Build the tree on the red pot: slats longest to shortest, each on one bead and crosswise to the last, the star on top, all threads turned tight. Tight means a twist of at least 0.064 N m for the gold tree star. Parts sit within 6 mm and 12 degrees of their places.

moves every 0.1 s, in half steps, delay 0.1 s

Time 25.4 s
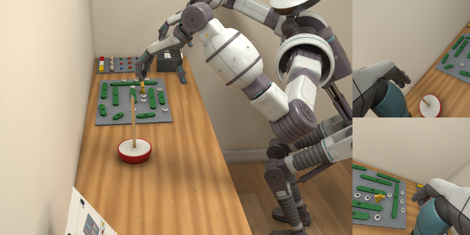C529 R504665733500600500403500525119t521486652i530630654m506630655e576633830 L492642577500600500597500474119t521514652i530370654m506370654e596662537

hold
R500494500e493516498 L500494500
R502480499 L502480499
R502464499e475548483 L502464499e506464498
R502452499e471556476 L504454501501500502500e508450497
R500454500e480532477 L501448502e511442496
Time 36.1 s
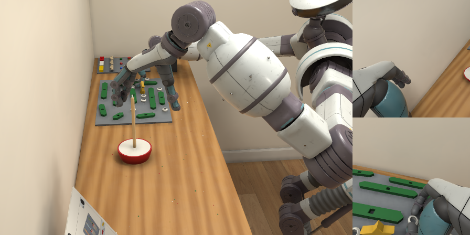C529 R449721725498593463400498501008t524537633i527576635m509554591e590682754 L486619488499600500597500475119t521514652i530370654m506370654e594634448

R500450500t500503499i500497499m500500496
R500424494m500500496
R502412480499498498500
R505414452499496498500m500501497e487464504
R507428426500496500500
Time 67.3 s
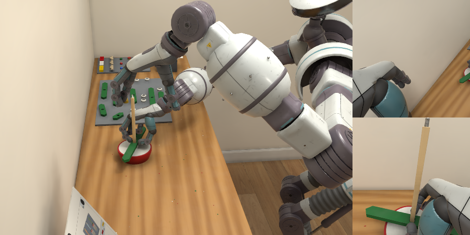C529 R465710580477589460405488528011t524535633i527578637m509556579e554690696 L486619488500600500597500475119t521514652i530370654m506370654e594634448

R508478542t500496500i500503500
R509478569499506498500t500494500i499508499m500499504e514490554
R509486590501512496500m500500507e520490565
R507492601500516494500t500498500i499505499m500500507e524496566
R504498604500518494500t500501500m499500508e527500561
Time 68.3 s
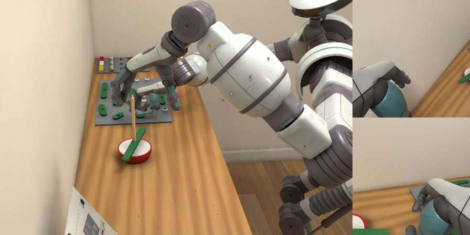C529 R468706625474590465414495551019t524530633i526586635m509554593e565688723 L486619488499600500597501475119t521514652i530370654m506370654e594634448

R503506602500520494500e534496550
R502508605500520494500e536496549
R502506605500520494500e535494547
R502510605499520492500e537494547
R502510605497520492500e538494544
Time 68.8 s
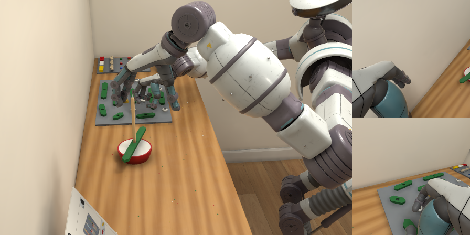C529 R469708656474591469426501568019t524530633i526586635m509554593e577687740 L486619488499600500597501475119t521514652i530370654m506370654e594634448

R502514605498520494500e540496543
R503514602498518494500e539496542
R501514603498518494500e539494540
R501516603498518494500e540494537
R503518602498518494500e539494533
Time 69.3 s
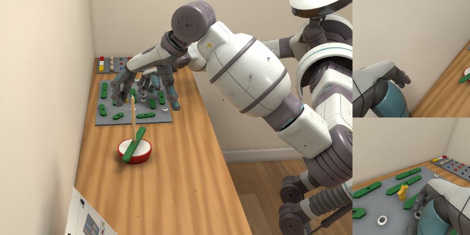C529 R470712682473592471438507578019t524530633i526586635m509554593e586686749 L486619488499600500597501475119t521514652i530370654m506370654e594634448

R504516598499518496500e538494531
R503514577497514497500e529496524
R500510557499510498500
R500506532
hold
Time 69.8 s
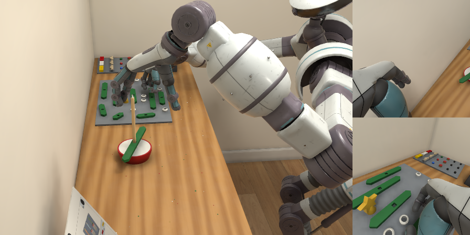C529 R471715703473592473448510585019t524530633i526586635m509554593e595685756 L486619488499600500597501475119t521514652i530370654m506370654e594634448

R499502498500500500500
hold
R497502499t500501500i500498500
R485512492t500505500i500495500
R475522487i500495500
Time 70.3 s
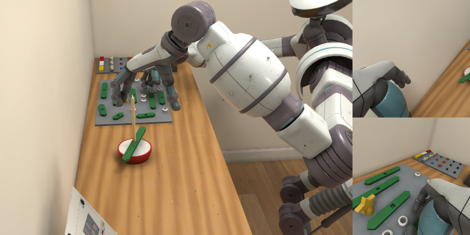C529 R470716703473592473449510585018t524531633i526585635m509554593e595685756 L486619488499600500597500475119t521514652i530370654m506370654e594634448

R474528486501500502500i500495500
R480526490i501495500
R490518495t500501500i501495500
R497506499t500502500i501495500
Rt500503500i500495500
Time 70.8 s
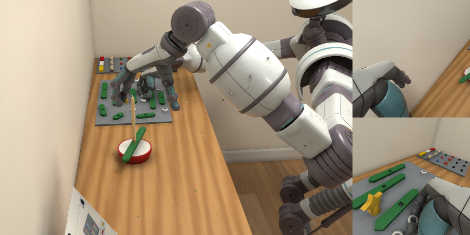C529 R465722700472592473448510585009t524536633i527577636m509554593e592688752 L485619488500600500597500475119t521514652i530370654m506370654e594634448

Rt500499500i500499500
Rt500501499i500498498m500500499
R500502500t500503498i501497497m500500496
Rt501505498i501496498
R500496500m500500496
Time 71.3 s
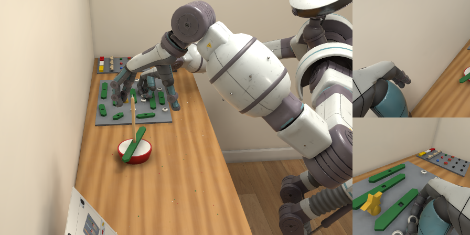C529 R465722700472592473448509585007t524536633i527575634m509554590e592688752 L485619488500600500597500475119t521514652i530370654m506370654e594634448

R499478498t500504499m500500496
R500456487500498500500t500502500i500498500m500500496e488478502
R501444460502492499500m500500496e477474495
R500440432503486501500t500502499m500501497e467480484
R499442416503484501500e461484477
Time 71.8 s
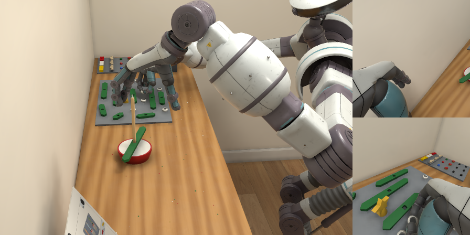C529 R465711692473592472444508582007t524536633i527574635m509554584e587684751 L486619488499600500597500475119t521514652i530370654m506370654e594634448

R500444411502482499500e458482474
R500444411500482500500e456478470
R500442411501482502500
R501444411503482501500
R502444413502482499500
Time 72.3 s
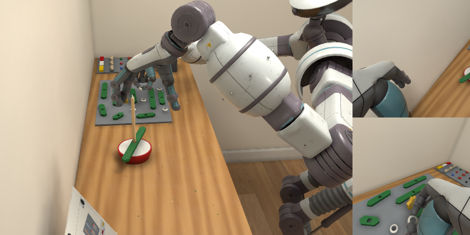C529 R465697670476592470432506573008t524537633i527574635m509555583e578680745 L486619488500600500597500475119t521514652i530370654m506370654e594633448

R501444411500482500500e456474462
R500444411501482502500e456470462
R500444411501480502500e456472458
R502442413501480502500e457472455
R502442413501482502500e457470453
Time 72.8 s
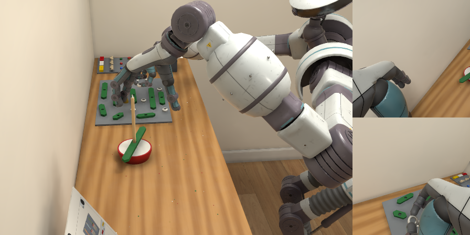C529 R466682646481593468420505560008t524537633i527574635m509555583e566673734 L486619488500600500597500475119t521514652i530370654m506370654e594633448

R501446411501482502500e457470449
R499446410501482502500e459470446
R501448409501482502500e460468444
R502452406501482502500e464472445
R502454406499482503500e465470440
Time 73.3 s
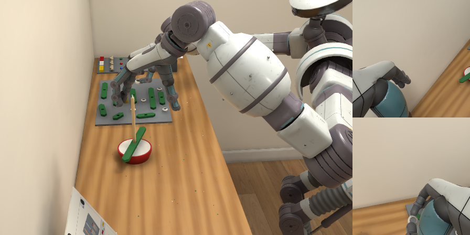C529 R466668622485593466412503546008t524537633i527574635m509555583e554665720 L485619488500600500597500475119t521514652i530370654m506370654e594633448

R501458404499482503500e466472438
R501462403501482502500t500503499m500500501e469476434
R500470401501482502500e471476432
R501478404499484503500e476480436
R501492422499488503500
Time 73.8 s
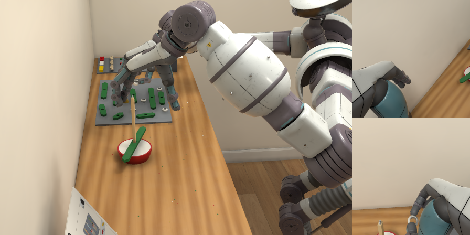C529 R466657593490593464405501530008t524537633i527574635m509555584e544656699 L486619488500600500597500475119t521514652i530370654m506370654e594633448

R500498445499492503500m500500499
R501502472t501504498i500497499m500500498
R499500492501498502500t501503499i500498500
R500500500
Rm500500501
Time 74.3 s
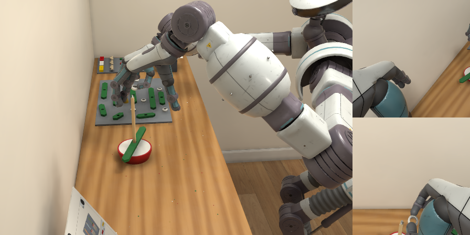C529 R466657585490593464403500526008t524537633i527575636m509555582e542656693 L485619488500600500597500475119t521514652i530370654m506370654e594634448

R499502498
R496504482
R493510467
R494518468
R495524480
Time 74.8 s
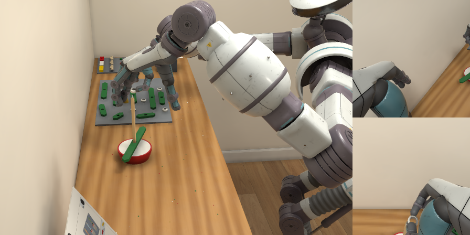C529 R465659580490593464403500526008t524537633i527575636m509555583e542656689 L486619488499600500597500475119t521514652i530370654m506370654e594634448

R497522492
R500524500e501508504
R501538502e503514509
R500558500
R500580500i501498499
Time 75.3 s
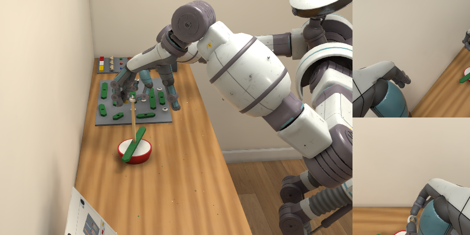C529 R465667579490593464403500526008t525537633i526575636m509555583e542659689 L486619488499600500597500475119t521514652i530370654m506370654e594634448

R500596500
R502602499e516554511
R502602499e516550511
R500600500e518552509
R500596500e518552504
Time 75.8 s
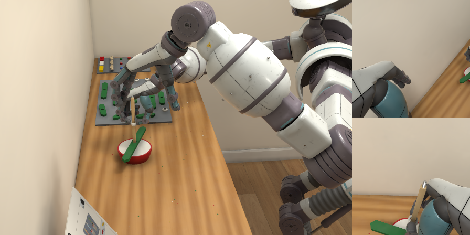C529 R465692579490593464403500526008t525537633i527575636m509555583e546673692 L485619488499600500597500475119t521514652i530370654m506370654e594634448

R500576500t500502499i500497498e516540503
R502554499e511528502
R502528499
Ri500497499
Rt500503499
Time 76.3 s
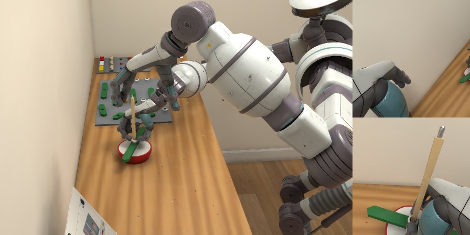C529 R465708579490593464403500526008t525537633i527575635m509555583e549682693 L485619488500600500597500475119t521514652i530370654m506370654e594634448

Rt500502499
hold
R500502500t500501500i500499500
Rt500499500i500501500
hold
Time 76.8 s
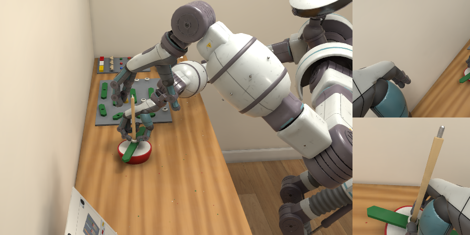C529 R465708579490593464403500526008t525537633i526575636m509555583e549682693 L485619488500600500597500475119t521514652i530370654m506370654e594634448

R501496504t500498500i500501500
R505488521t500498500i500501500
R510482543t500496500i499503499
R511482570499496498500t500494500i499508499m500499504e517494564
R511486589499494498500i499508499m500499506e526492582
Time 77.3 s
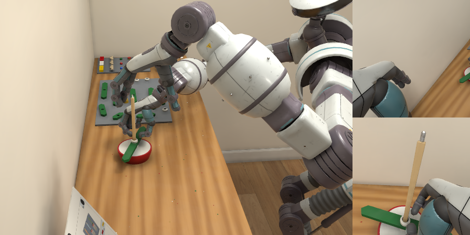C529 R467705585490593464403500525013t524534633i526578635m509555583e550682697 L485619488499600500597500475119t521514652i530370654m506370654e594634448

R509494601499492498500t500498500i499506500m500500507e533496590
R507502603499488496500m500500505e539500590
R506504606498488494500m500500504e545498588
R504502606499488496500e548494585
R506506606499488496500e548494581
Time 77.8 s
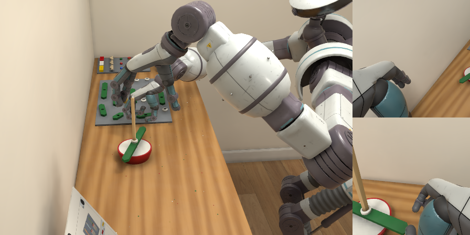C529 R469704615496593463401502516019t524531633i525586635m509554592e563681725 L485619488499600500597501475119t521514652i530370654m506370654e594634448

R506506606499490496500e549494576
R506506606499490496500e552494573
R506508604501488496500e552492567
R506508604501488496500e550490561
R506508604499490496500e552490559
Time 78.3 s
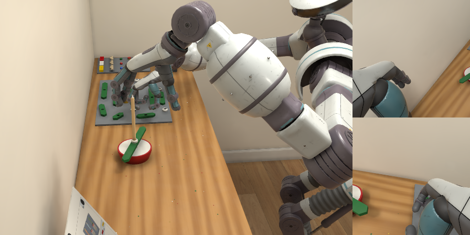C529 R471706641502593463400504506019t524531633i525586635m509554593e574680740 L486619488499600500597501475119t521514652i530370654m506370654e594634448

R506512606499490496500e552492554
R506512606499490496500e550492548
R506514604499490496500e549490545
R506516604499492496500
R506518604499492496500
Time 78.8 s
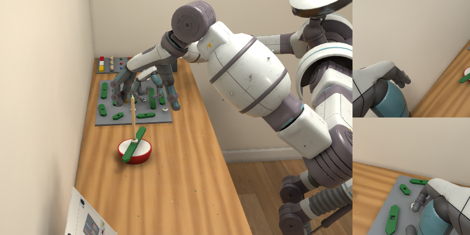C529 R473709669508593463400507497019t524531633i525586635m509554593e588677754 L486619488499600500597501475119t521514652i530370654m506370654e594634448

R506518604501490496500
R506518599501490496500
R507518595499492498500e534492525
R505518578499494498500e525492519
R502512556501496497500
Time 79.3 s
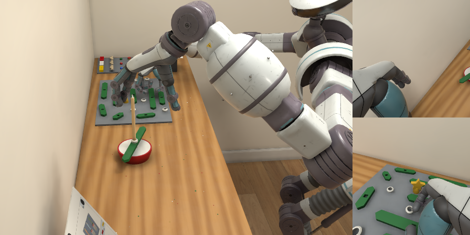C529 R475714696513592463401509489019t524531633i525586635m509554593e599676762 L485619488499600500597501475119t521514652i530370654m506370654e594634448

R501506529
R501502508500498500500
hold
hold
R497512484t500501500i500498500
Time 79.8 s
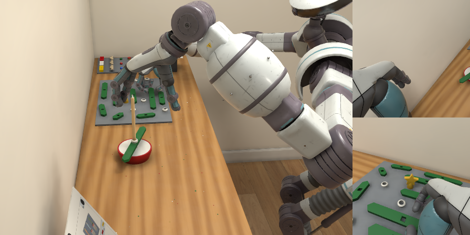C529 R476715701514592464401510487019t524531633i525586635m509554593e601676764 L485619488499600500597500475119t521514652i530370654m506370654e594634448

R495524468501500502500t500504500i501495500
R497530467
R501524478499500503500t500504500i501495500
R502516489i500495500
Ri500495500
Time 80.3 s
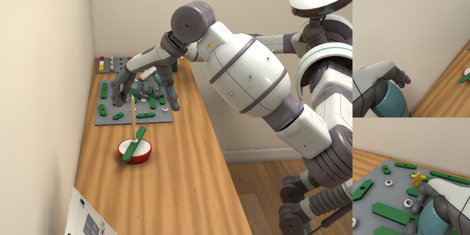C529 R475721695513592464401509487012t525535633i526580635m509554593e600679762 L485619488500600500597500475119t521514652i530370654m506370654e594634448

R500502500t499497500i500495500
Rt499499500i500499500
Rt500502499i501498498m500500498
Ri500499499m500500496
R500502500t500504499i500498499
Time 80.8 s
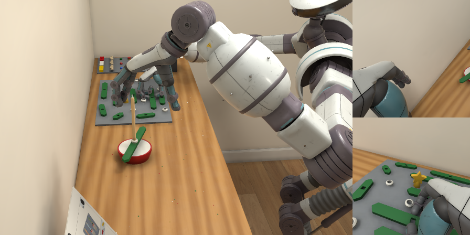C529 R475721695513592463401509487010t525536633i527577635m509554591e600679762 L486619488499600500597500475119t521514652i530370654m506370654e594634448

Ri500496499m500500496
Rt500503499m500500496
Rt500504499i501495498m500500496
Rm500500496
R500500500t500505498i501494497m500500497
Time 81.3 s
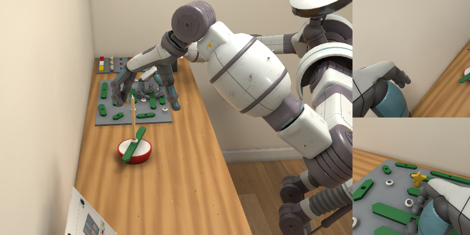C529 R475721695513592463401508487009t525536633i526577635m509554585e600679762 L486619488499600500597500475119t521514652i530370654m506370654e594634448

R499480496t500506498m500501497
R497456486500496500500i501493497m500501497
R492442458501486502500i501494498m500501497e469476489
R491442429501478502500t501503499i501496499
R487440412500474500500
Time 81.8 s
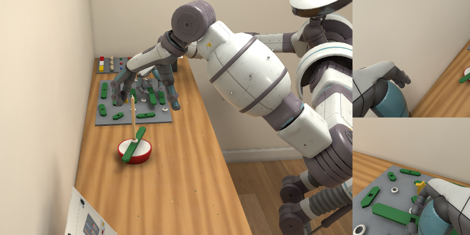C529 R474710686515592465403507478010t524536633i526577636m509556580e594676760 L486619488499600500597500475119t521514652i530370654m506370654e594633448

R486442410500472500500
R486444408499470503500m500500501
R486444408499470503500e435480452
R486444410498470501500e434474448
R488442409498470501500e435474444
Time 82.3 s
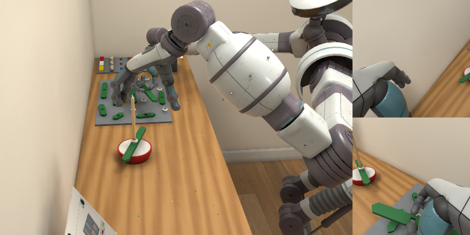C529 R471697664522593469411506455010t525536633i527576636m509556581e580672750 L485619488500600500597500475119t521514652i530370654m506370654e594633448

R488442407498472501500e435476440
R486442408499472503500e436474435
R486444408499472503500e438472430
R488444407498470501500t500504498e440470423
R488444407498470501500m500500499e441466419
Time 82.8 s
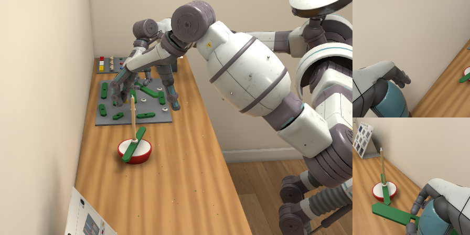C529 R468680637529592476429504430010t525536633i527576636m509556581e559663729 L486619488500600500597500475119t521514652i530370654m506370654e594633448

R488444407499472503500i500496498e444464416
R488448407499472503500t500505498i500495498e446462410
R487448405499472503500t501506498i501494497m500500499e451460405
R486452403498472501500i501493497e455456397
R488454401498472501500t501507497
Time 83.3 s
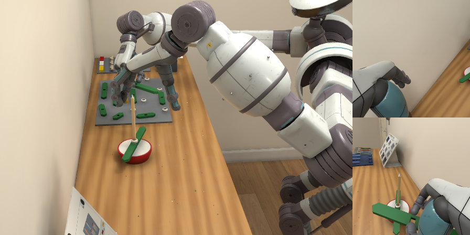C529 R465667615533593482447503415010t525536633i526577636m509556579e547655709 L486619488500600500597500475119t521514652i530370654m506370654e594633448

R487458399499472503500t500508497i501492497
R489462398499470503500e470436379
R489470398498472501500e478418379
R488478403498474501500e489414373
R489490419499480503500e497434385
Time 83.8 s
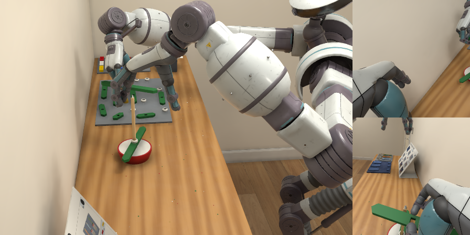C529 R461657585537592491475501403010t524536633i526576636m509556579e538634670 L485619488500600500597500475119t521514652i530370654m506370654e594633448

R490496440499488503500e501456404
R494500470501494502500
R497500492501498502500
Rt501507497i501493496m500500499
Rt501504498i501496497
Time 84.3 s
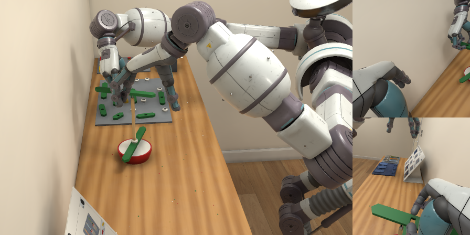C529 R460657577537593493481500402010t524536633i526576636m509556579e538629657 L485619488500600500597500475119t521514652i530370654m506370654e594633448

R504500501i501496498m500500501
R518502502506500498500e498496526
R529508509512498498500e500490538
R529516509510498499500e498486537
R519522506506500498500i501495498e499490528
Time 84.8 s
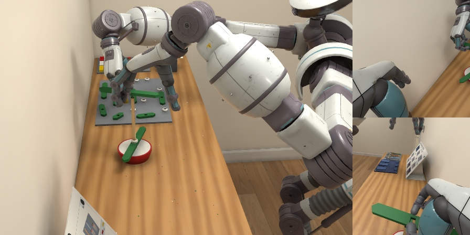C529 R464659579537593499482506402010t525536633i527577636m509556580e538627664 L486619488499600500597500475119t521514652i530370654m506370654e594634448

R510522503t501505498i501494497m500500499e497498516
R503522501i501495498
R500534500t500503499i500496499
R500550500t500503499m500500501
R500572500t500504499i500495498
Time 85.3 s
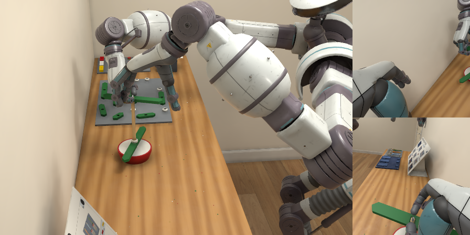C529 R466667579538592500482507402010t525536633i526577636m509556579e538630667 L486619488499600500597500475119t521514652i530370654m506370654e594634448

R499588503t501503499i501496498e498544511
R501596502e498546511
R501598502t501504498e499550509
R501598502t500505498i501495497m500500499e499554504
R499590503t500506498i501494497e500548500
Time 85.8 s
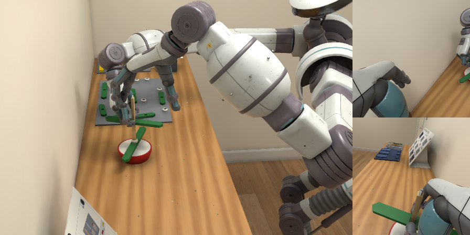C529 R466692579538592500482507402010t525536633i527577636m509556580e538644669 L485619488499600500597500475119t521514652i530370654m506370654e594634448

R499574503i501493497
R501550502t500507497i501492496
R501524502
R501508502
Rt501507497
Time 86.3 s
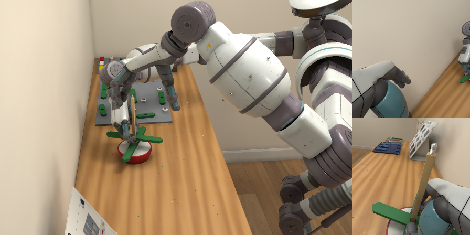C529 R466704579538592500482507402010t525536633i526577636m509556579e538650669 L486619488499600500597500475119t521514652i530370654m506370654e594634448

hold
Rt500505498i501494497
R499502503t500502499i500498499
R499504503t500499500i500501500
R500502500
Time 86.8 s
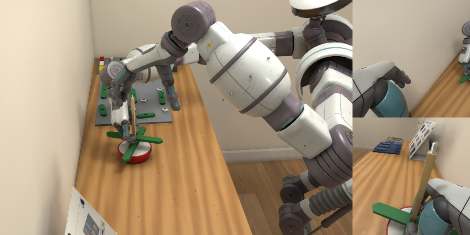C529 R466705579538592500482507402010t525536633i526577636m509556579e538650669 L486619488499600500597500475119t521514652i530370654m506370654e594634448

R496494501t500498500i500501500
R479486505t500498500i500501500
R461480515t500496500i500503500
R460484545500502500500t500494500i499508499m500499504
R469492578500506500500t500496500m500499508e500490538
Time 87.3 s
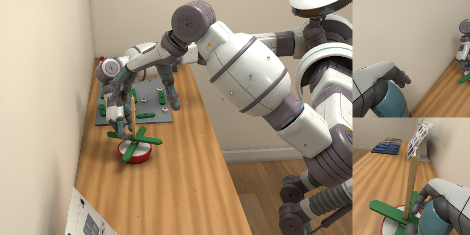C529 R460702582538592499481507402014t525533633i526580636m509556579e538649663 L486619488499600500597500475119t521514652i530370654m506370654e594633448

R482502603498510501500t499499500i499504499m500498509e504500592
R495506611496512501500m500500508e509508619
R504512613496512501500m500500506e515516624
R509512609498512501500e521514618
R516514604497512499500e528514615
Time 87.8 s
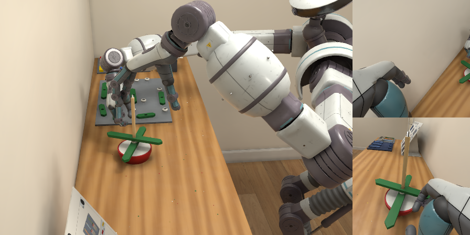C529 R458703609537593494472505404019t524531633i525586635m509554591e540650686 L485619489499600500597501475119t521514652i530370654m506370654e594634448

R521514605497512499500e536512612
R528518607497512499500e542514610
R533516605496510501500e547514609
R540520600496510499500e555516606
R545520597497510499500e559518600
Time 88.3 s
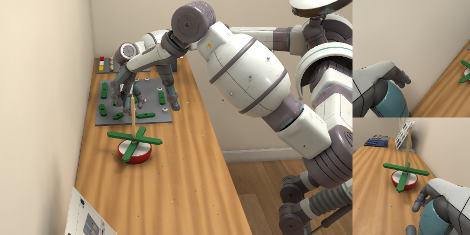C529 R465707637535593488462503408019t524531633i525586635m509554592e551653717 L485619488499600500597501475119t521514652i530370654m506370654e594634448

R550522593497510499500e564518596
R556522591497510499500e570512595
R561524587498510501500e576508593
R563520580498510501500
R553516562497508499500
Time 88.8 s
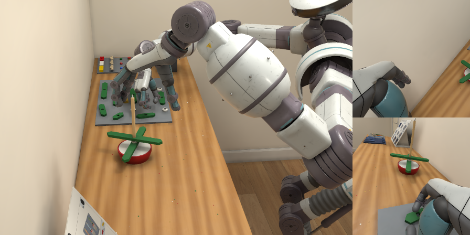C529 R482714663532593483452501412019t524531633i525586635m509554592e573657748 L485619488499600500597501475119t521514652i530370654m506370654e594634448

R538514544
R520510523
hold
hold
hold
